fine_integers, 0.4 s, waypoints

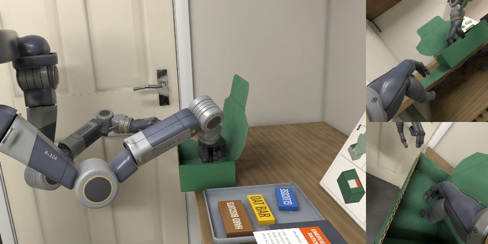R 565 67 838, 2 4 -100, 18 98 5, 28, tips 16 26 124, 24 69 125, 6 69 125, -10 40 66, -21 39 59. L 438 297 852, 65 -21 -73, -70 22 -68, 50, tips 15 -14 125, 24 -79 125, 7 -79 125, -10 -40 66, -21 -39 60. Base. Camera 472 -860 1247, 3 96 -27, 100 -5 -6
56455,6679,83843,2844,31124,703,2770,1562,2587,12417,2357,6856,12519,644,6857,12506,-967,3989,6569,-2102,3909,5948,43778,29714,85203,-15290,20806,-8203,4975,1494,-1439,12458,2418,-7892,12494,671,-7935,12521,-955,-4027,6613,-2138,-3887,5965,0,0,0

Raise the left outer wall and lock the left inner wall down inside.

56300,6688,81795,2793,31224,846,3065,1199,2320,12508,2437,6832,12517,685,6905,12512,-970,3994,6584,-2078,3909,5948,43854,30796,80781,-13230,19577,-10768,4971,1504,-1454,12457,2415,-7897,12491,668,-7941,12517,-960,-4029,6619,-2112,-3961,5991,20,-6,-4
